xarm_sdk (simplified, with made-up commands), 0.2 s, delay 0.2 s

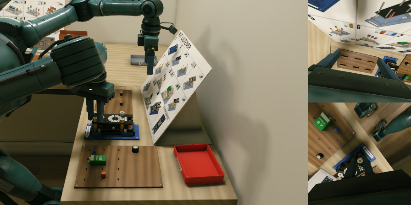R 343 39 66, 0 0 -100, -89 46 0, 21. L 524 273 155, 0 0 -100, 0 -100 0, 110. Base. Camera 409 -849 584, 12 88 -46, 99 -9 7
right.set_servo_cartesian([343.1, 38.7, 65.7, 179.8, 0.1, -117.4])
right.set_gripper_position(163)
left.set_servo_cartesian([524.4, 272.8, 155.4, -180.0, 0.0, 0.0])
left.set_gripper_position(850)
base.move(0.0, 0.0, 0.0)

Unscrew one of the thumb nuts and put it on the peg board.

right.set_servo_cartesian([343.1, 38.8, 65.6, 179.8, 0.2, -173.1])
left.set_servo_cartesian([524.4, 273.0, 155.0, -180.0, 0.0, 0.0])
base.move(-0.1, 0.1, 0.0)
